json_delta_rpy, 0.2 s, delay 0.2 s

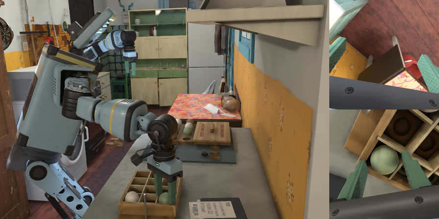R 186 -824 60, 0 0 -100, -21 98 0, 53. L 430 168 295, 0 0 -100, 0 100 0, 110. Base. Camera -148 -1580 540, 40 88 -25, 91 -42 -3

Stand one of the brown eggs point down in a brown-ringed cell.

{"right": {"position": {"x": -0.2, "y": -0.1, "z": 3.5}, "grip": 0.49}}
